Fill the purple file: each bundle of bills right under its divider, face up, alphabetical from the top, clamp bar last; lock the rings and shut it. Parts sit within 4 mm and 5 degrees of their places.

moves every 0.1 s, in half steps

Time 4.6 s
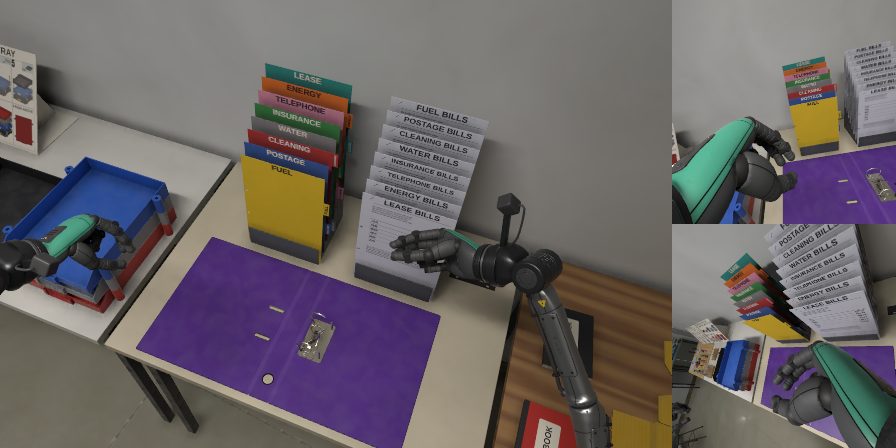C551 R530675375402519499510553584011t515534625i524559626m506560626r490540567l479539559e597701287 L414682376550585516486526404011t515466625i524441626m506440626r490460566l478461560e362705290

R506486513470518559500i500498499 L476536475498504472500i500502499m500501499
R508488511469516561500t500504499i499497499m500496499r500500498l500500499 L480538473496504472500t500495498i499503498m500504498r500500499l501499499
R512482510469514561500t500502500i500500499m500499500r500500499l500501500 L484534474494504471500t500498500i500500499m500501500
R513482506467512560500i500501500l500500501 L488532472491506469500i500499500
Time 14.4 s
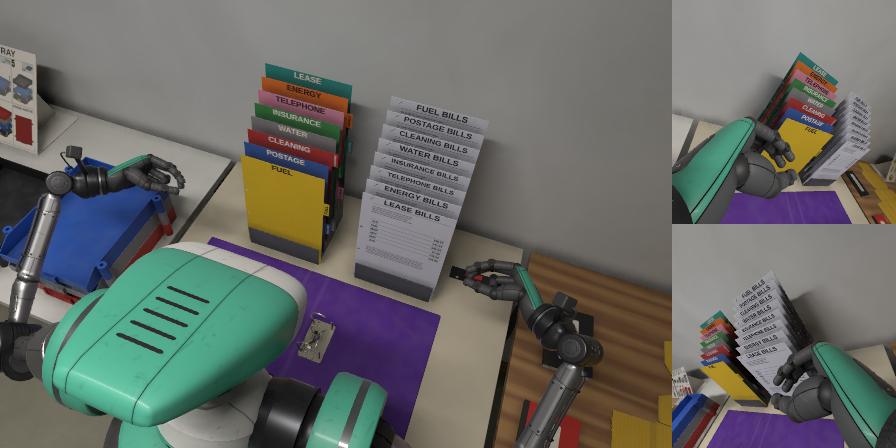C551 R569704381412531536538499593007t515536625i524558625m506558626r490540566l478539560e564744288 L421704437590531470468501405007t515464625i523442625m506442625r490460566l479460559e349735360

hold
R504502516498502500500 L508504513
R509506533498502498500 L519508530498502502500
R517510556495500497500 L532514552499502504500
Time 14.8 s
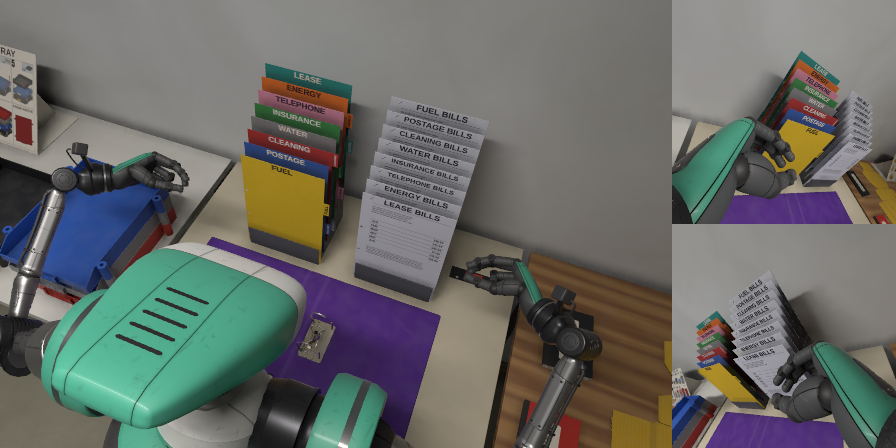C551 R570705386413532536539500592007t515536625i524558625m506558626r490540566l478539560e566742289 L423705441589532469467500406007t515464625i523442625m506442625r490460566l479460559e349734362

R521512574493500497500 L540518567499502506500
R527512583493500497500 L544522574497502507500
R527512587495500497500 L544522578497502509500
R530510589495502497500 L544522580499500508500
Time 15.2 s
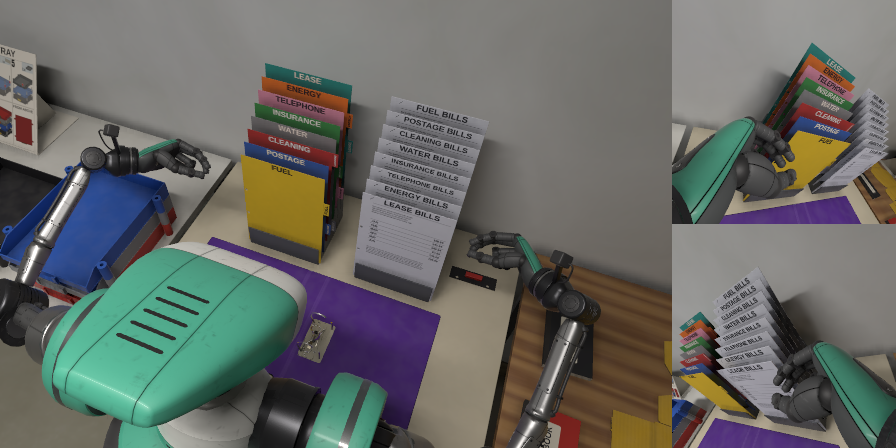C551 R575708403413536534537503593007t515536625i524558625m506558626r490540566l478539560e572735298 L432710456587536466464497407007t515464625i523442625m506442625r490460566l479460559e349724375

R530510591495502497500 L545520582499500506500
R533512598495502497500 L548522588497500507500
R536512604496502499500 L552522589497502507500
R533512598496502499500 L551522583497502507500
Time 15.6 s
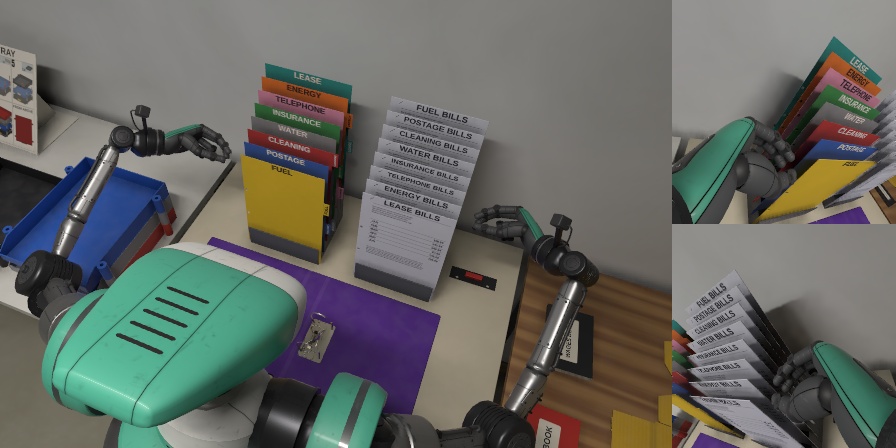C551 R582710422413538532537506593007t515536625i524558625m506558626r490540566l478539560e575728316 L441715473584539463463493407007t515464625i523442625m506442625r490460566l479460559e362723391

R527508583495502497500 L547518572499500506500
R517506560 L536512553501500506500
R510502539498502498500 L525506535501500504500
R505502519 L513504516
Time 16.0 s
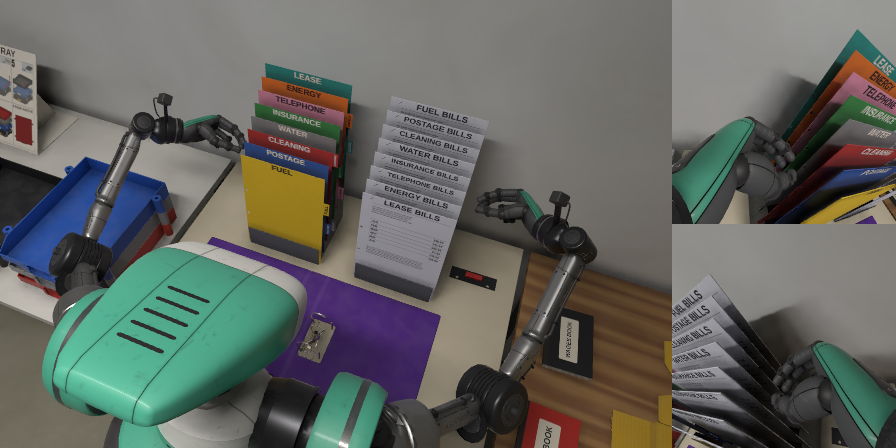C551 R585711434414540531537507593007t515536625i524558625m506558626r490540566l478539560e573722330 L448717483583542462462491408007t515464625i523442625m506442625r490460566l479460559e375722401

hold
hold
hold
hold
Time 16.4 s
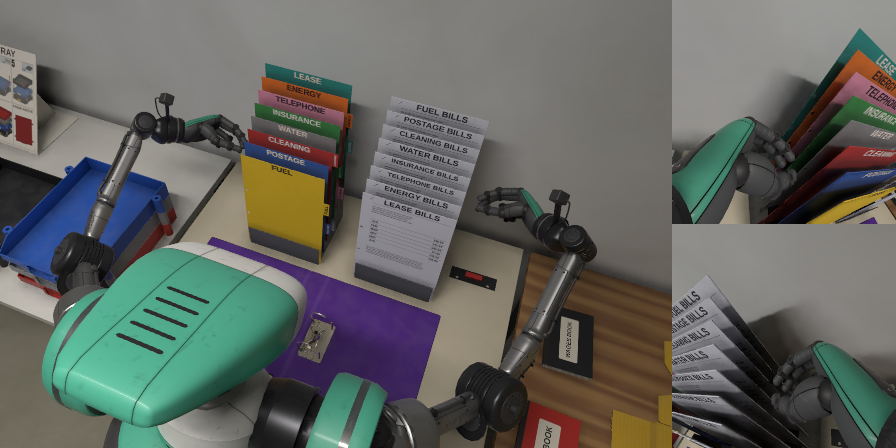C551 R585711434414541532538507592007t515536625i524558625m506558626r490540566l478539560e573722331 L448717484583542463463492408007t515464625i523442625m506442625r490460566l479460559e376722402

R489498506 L516498496
R477496511500498500500 L531498489
R470496515 L538498486
R470496513 L536498486
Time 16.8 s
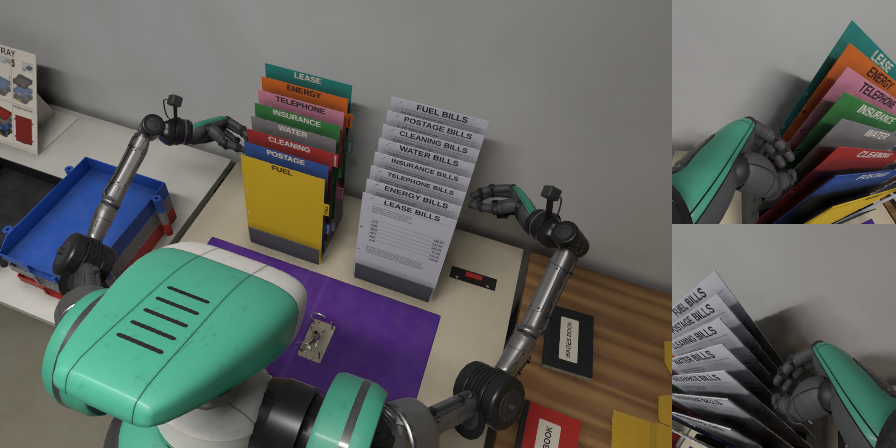C551 R581711436414541531537507593007t515536625i524558625m506558626r490540566l478539560e572722332 L453717482583542463463492407007t515464625i523442625m506442625r490460566l479460559e376723402

R470498513 L534498487
R469498511 L530500487
R473500510 L519500491i501499501
R479500509 Li501497501
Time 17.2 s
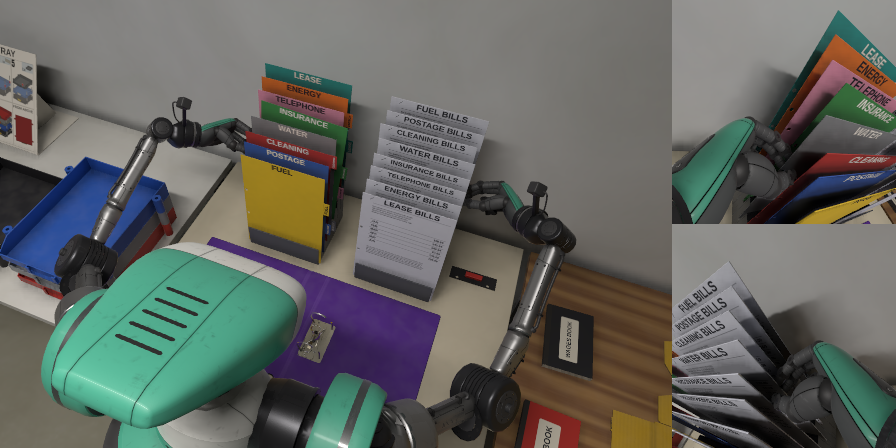C551 R575710438414541531537507593006t515536625i523556625m506558626r490540566l478539560e571724332 L458717480583542463463492407006t515464625i523444625m506442625r490460566l479460559e377724402

R487500508
Ri501502501 Lm501500500
Ri501503501 Li501497501
Rm501502500 Li501496501m501499500
Rt500503500i500500501m500498500 Lt500497500i500500501m500502500
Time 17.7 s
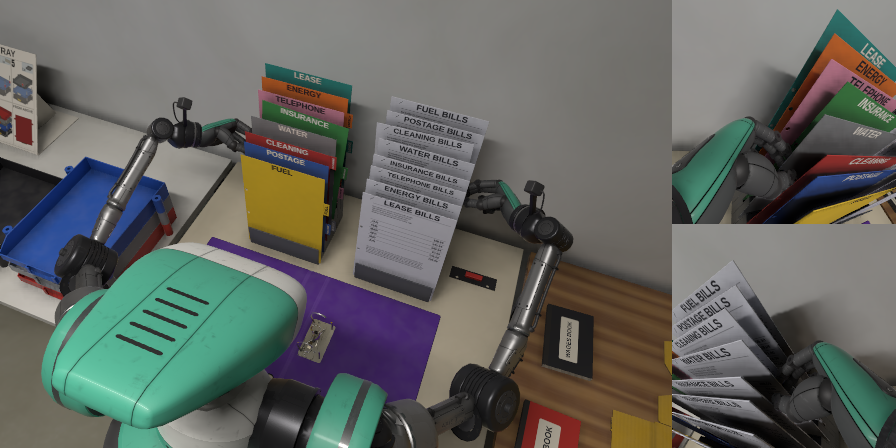C551 R574710439414540531537507593006t515536625i524556625m506557625r490540566l478539560e571725332 L458717479583542463463492407006t515464625i524444625m507442625r490460566l479460559e377724402

R498504500t500505500i500497501m500495500 L500502500t500495500i500503501m500504501
R498502498t500505500 L500502498t500495500i500504500m500505500
R497500496t500505500i500495500m500495500 Lt500495500i500506500m500505500
Rt501511496i499495498m500496498r500500499l500500499 L497498496t500493497i499505498m499503498
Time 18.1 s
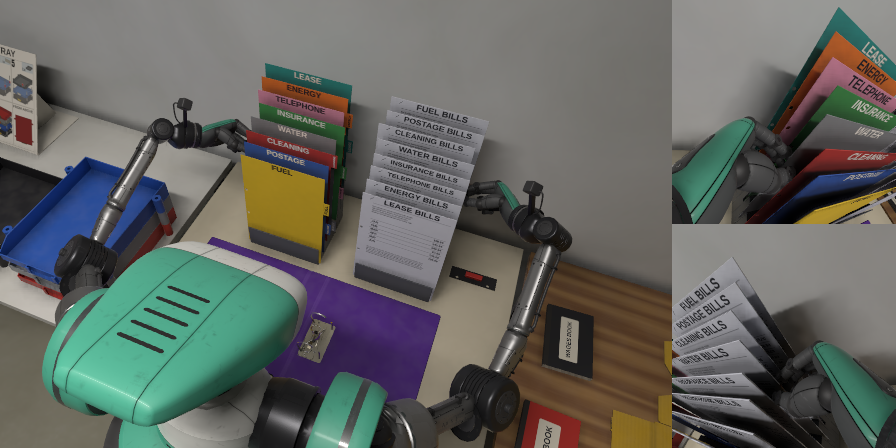C551 R574711439414541531537507593000t515539625i524553626m506553626r490540566l478539560e571725332 L458717479583542463463492408000t515460625i524447626m507447626r490460566l479460559e377724401

Rt503523490i497490495m499491494r500500497l501500497 Lt502481492i497509496m499508495r500500498l500500498
Rt504532483i496486493m499486491 Lt504470485i496514493m498513492r500500497
Rt504530484i497486493r500500497l501501497 L500498500t504469484i496515493m499514492l500500497
Ri497484493m500485492r500500497l501501497 Lr500500497
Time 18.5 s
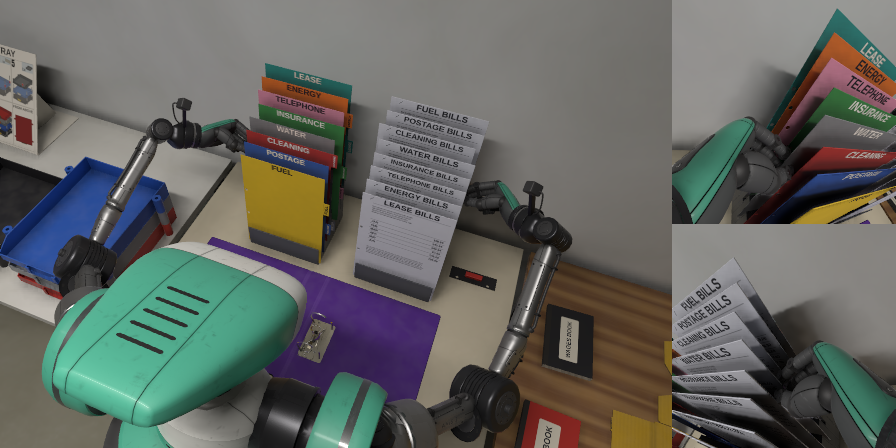C551 R574711438414541531537507593000t514542624i523552625m501553625r490540562l479540556e571725332 L458717479583542463463492407000t513458624i521448625m501448624r490460563l479460557e376724401

Rm504485492 Lr500500497l501499498
Rr500500497l500500498 Li500515493l502502500
hold
Rr500501497l500500498
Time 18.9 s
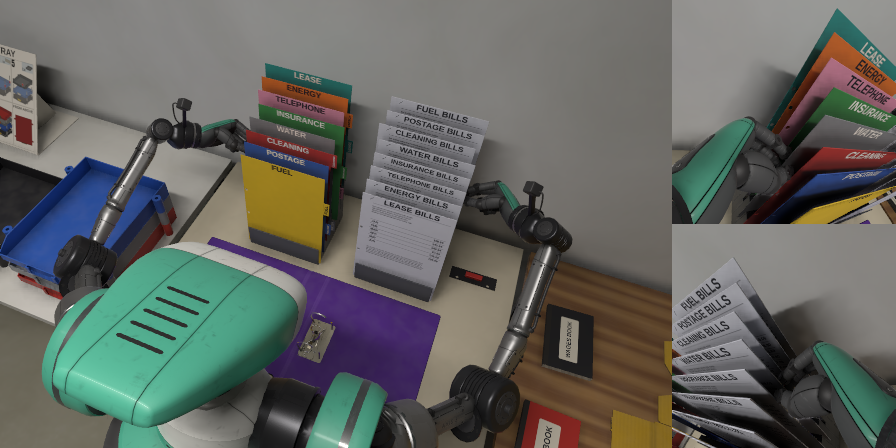C551 R574711438414540531537507593000t514542624i520553625m505553625r490540559l479540554e571725332 L458717479583542463463492408000t514458624i524449625m501448624r490460561l480462556e376724401

Ll501501500
hold
Rt504529485m500485491r500501498l500501498 Li495515493
hold
hold
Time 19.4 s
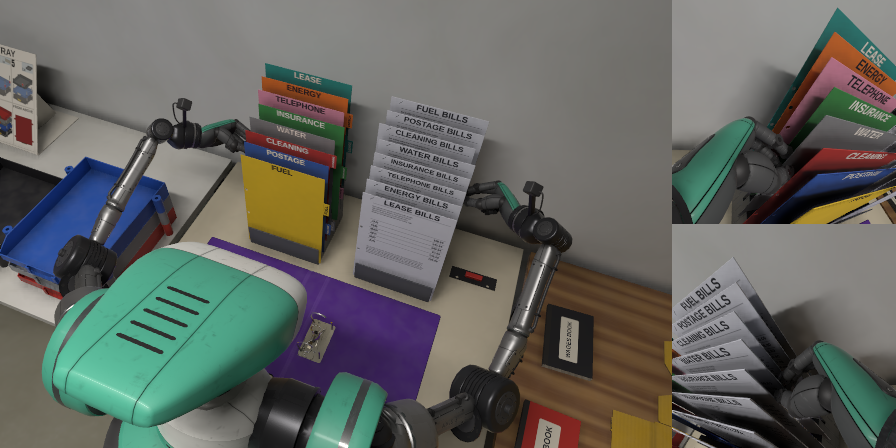C551 R574711438414540531537507593000t514542624i520552625m508553625r490542556l478541551e571725332 L458717479583542463463492408000t514459624i526449625m501448624r490460561l480463556e376724401

Rr499502499l500501500
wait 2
Rm497485491l502498502
hold
Rl501498502
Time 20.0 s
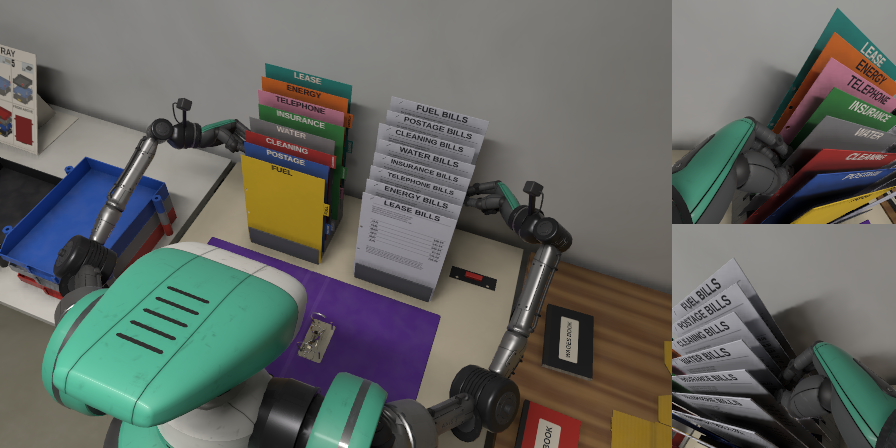C551 R574710438414540531537507593000t514542624i520553625m505553625r489543556l479540553e571725332 L458717479583542463463492407000t514459624i526449625m502448624r490460561l480463556e376724401

Rl501498503
hold
Rl502498502
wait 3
R500498498 L500498500
R502494498 L500494500500498498500
R506484497504506501500 L494482501501494496500
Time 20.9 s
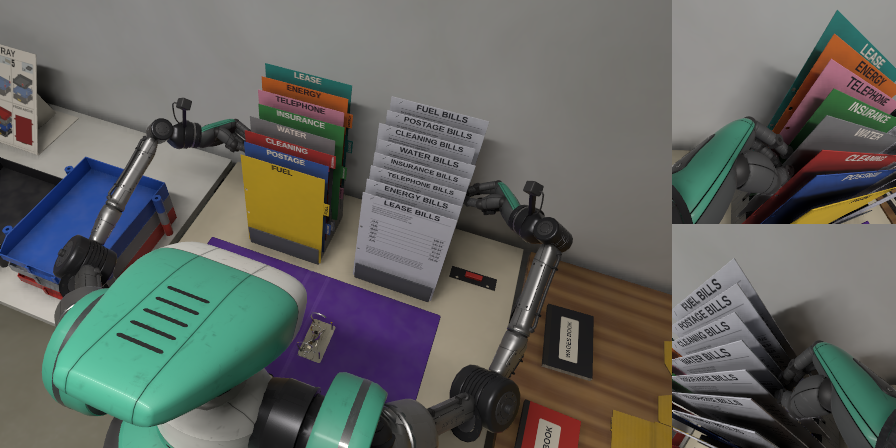C551 R574710438414540531537507593000t513542624i520553625m505553625r489543556l480537555e571725332 L458717479584541464464492407000t514459624i526449625m502448624r490460561l480463556e376724401

R510470497509512503500 L488470502503488491500
R511458494511516504500 L486458502504484489500
R511448494509514507500 L486452502502484490500
R512442496507510507500 L488444504500490490500
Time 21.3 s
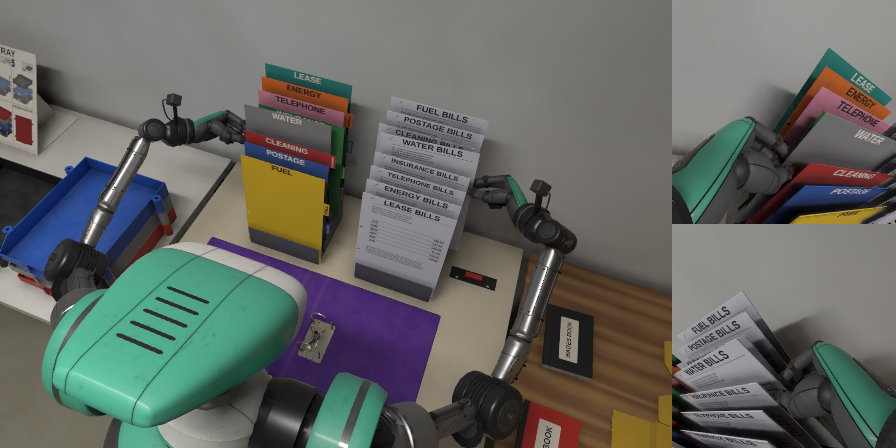C551 R576701438416535542546503589000t513542624i520553625m505553624r489543556l480537555e572726329 L456708480589536473473496404000t514459624i526449625m502449624r490460561l480463556e373724399

R510436499505504507500 L493440505499496492500e497480507
R508436499503502508500 L495436507499498492500e502476512
R504434501503500508500 L497436505
R504428501505500505500 L499434504497500496500
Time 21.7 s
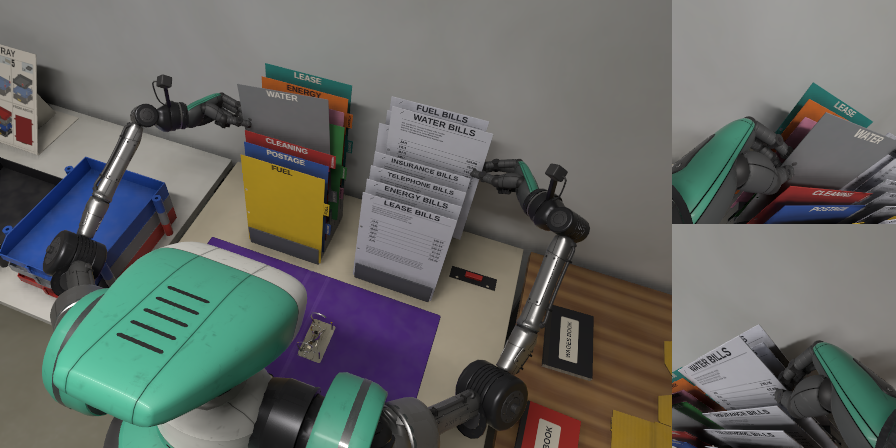C551 R578688438415530544547503588000t514542624i520553625m505552624r489543556l480537555e573721332 L455695481591532474474497404000t514459624i526449625m502449624r490460561l480463556e373720401

R506418501505500505500 L501428506
R508402501505502507500 L503412510
R508390501507502507500 L504396512500498498500
R506388499509500507500 L504390512
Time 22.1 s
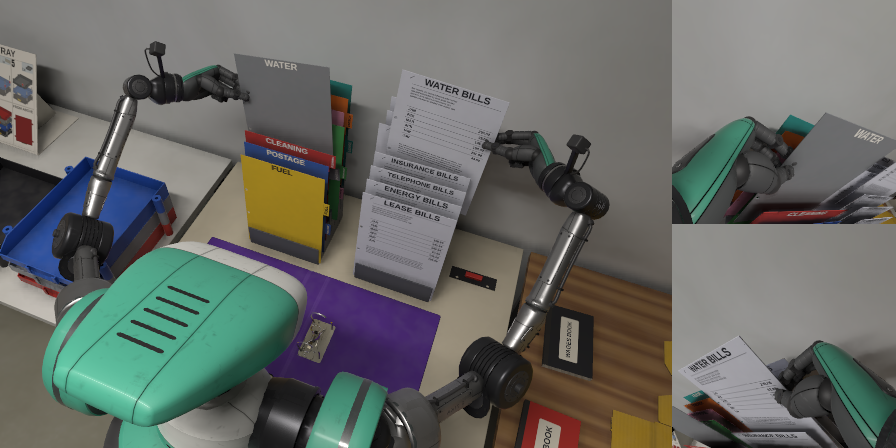C551 R579668438414525545547501588000t514542624i520553625m505552624r489543556l480537555e573711337 L456677484591531474474496403000t514459624i526449625m502449624r490460561l480463556e378711407

R504394497507500505500 L501396510500500498500
R504398497507502505500 L503400508500500498500
R503396495509502505500 L503400508
R503394491511500504500 L503396506
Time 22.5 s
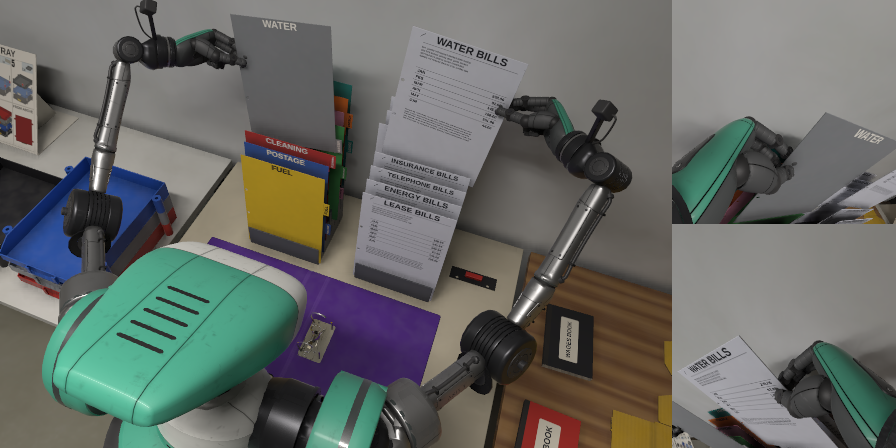C551 R580647438414520547547498588000t514542624i520553625m505552624r489543556l480537555e572697343 L456656486592530474474496404000t514459624i526449625m502449624r490460561l480463556e386698412

R502394488510500502500 L501394504502500498500
R498406484508500501500 L500402502
R495422479506502501500 L497412496
R486452464500502502500 L490432477
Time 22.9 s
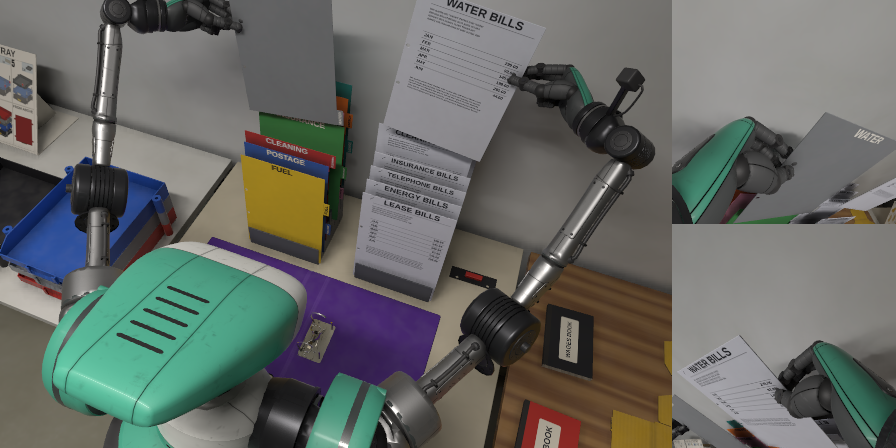C551 R579629434414517548547494588000t514542624i520553625m505552624r489543556l480537555e569684345 L456637486592530474473496404000t514459624i526449625m502449624r490460561l480463556e395681412

R480480448492500503500e520516473 L484456458498498500500e475492494
R474510447486500502500 L478488447494498501500e453526495
R471534456480498501500 L479514440490500503500e446540494
R469564470474498502500 L488542449487500506500e450548493
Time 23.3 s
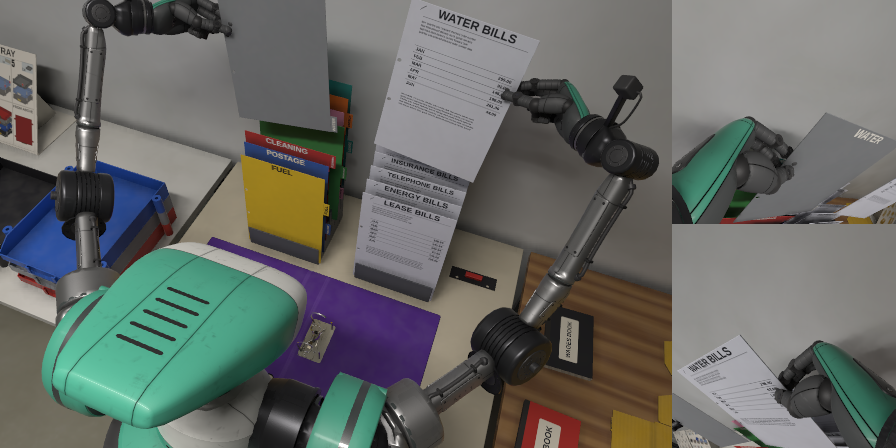C551 R574632424413521545547504588000t514542624i520553625m505552624r489543556l480537555e574689339 L452636475591531473475492404000t514459624i526449625m502449624r490460561l480463556e387683411

R470582478468496503500 L496560460483502507500
R470596478464496503500 L503576465477502508500
R472598472464496505500 L503580463475502510500
R472598464463494508500 L500582458473504510500
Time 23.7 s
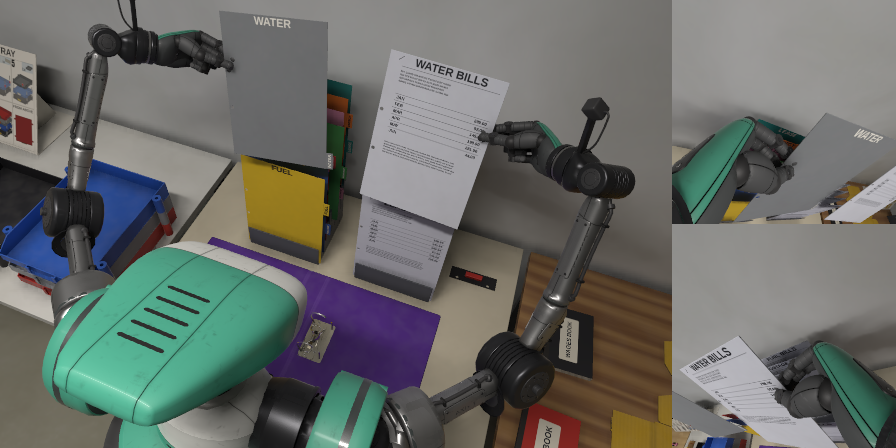C551 R568652419412529538545526585000t514542624i520553625m505552624r489543556l480537555e577699334 L453651467589532468475475406000t514459624i526449625m502449624r490460561l480463556e379694409

R475596455463494510500 L495580450473506510500
R478598445463492510500 L492580445473508510500
R477602439463492512500 L488582437473510510500
R478606435461492512500 L487590429471510510500e443532460
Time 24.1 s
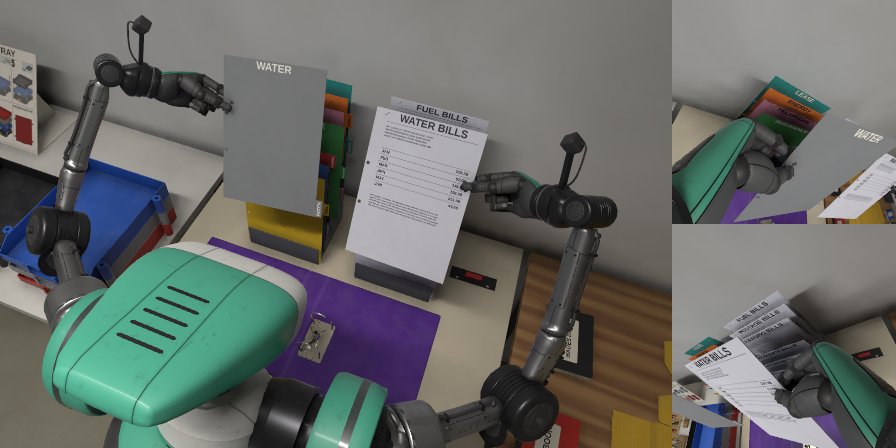C551 R563673408408530526539551577000t514542624i520553625m505552624r489543556l480537555e580709324 L451668455585530458473456414000t514459624i526449625m502449624r490460561l480463556e370702404

R477608431460492514500 L486596423470510513500
R475610429460492514500 L486600421470512513500
R475612429460492514500 L486602421468512513500
R478612433460490514500 L487606427468512513500
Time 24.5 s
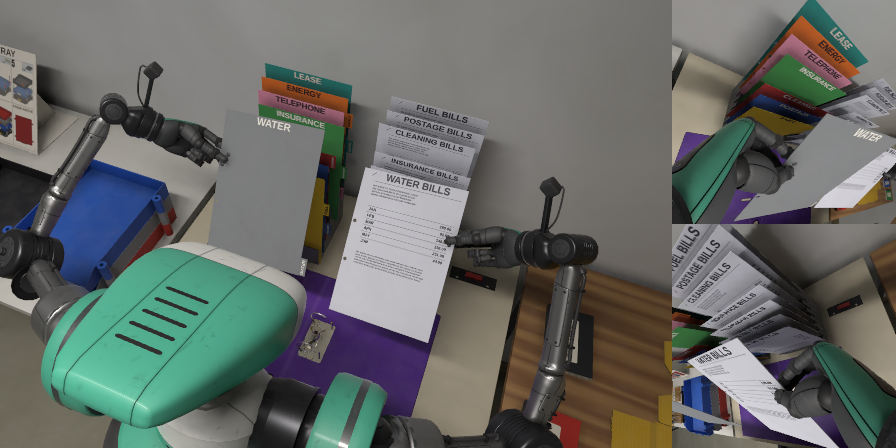C551 R558695393405527514530574561000t514542624i520553625m505552624r489543556l480537555e580717309 L448688439580527446473436428000t514459624i526449625m502449624r490460561l480463556e358707394

R478614437460490514500 L490606433468510513500
R482618446460492514500e499502429 L495610440468510513500
R487622455460494514500e501490437 L498614448466510513500e473496468
R493624465460496514500 L501618455466510513500
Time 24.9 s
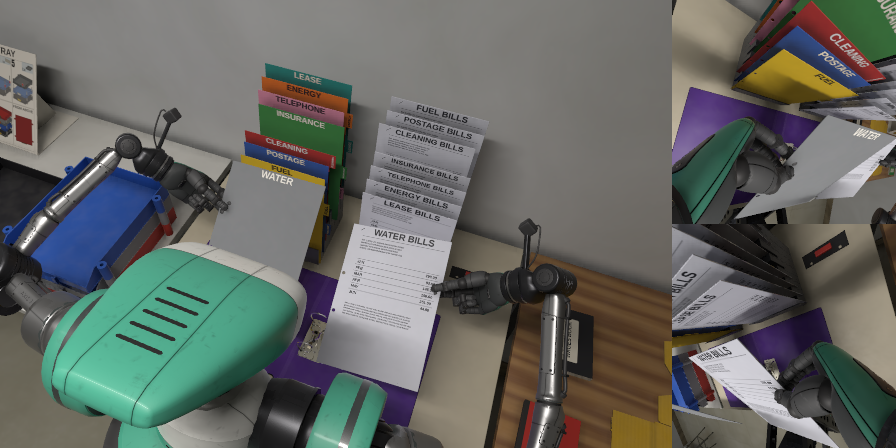C551 R555719383402519503519590538000t514542624i520553625m505552624r489543556l480537555e580719295 L447711426574520435475419447000t514459624i526449625m502449624r490460561l480463556e350707384

R496626472458496514500 L502616461466508513500
R499630482458496514500 L505608467470506513500
R500630488458496514500 L504592473473506510500
R500618490461498512500e493522523 L503568481481504507500
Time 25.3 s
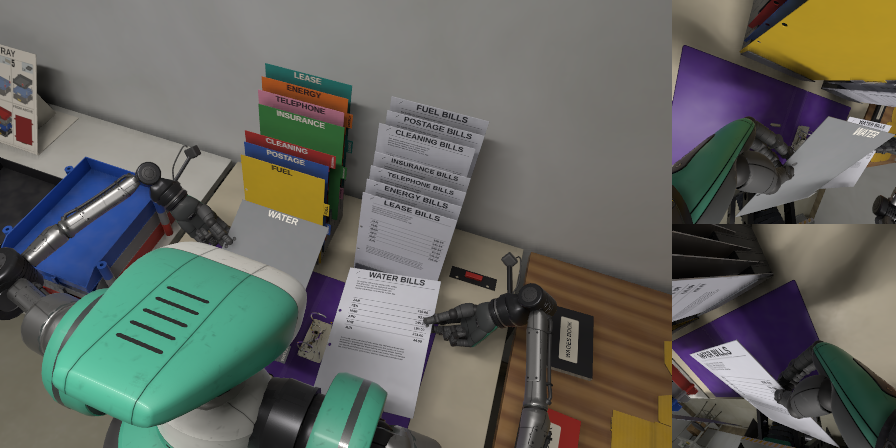C551 R554745379400509496508599511000t514542624i520553625m505552624r489543556l480537555e578725295 L447731420569511429480408466000t514459624i526449625m502449624r490460561l480463556e350711383

R500600490467500511500e495516523 L502546488487502506500
R501572492475500508500e495514521 L501522494
R499550494482500505500e492516517
R500524498 L500500500500502500500
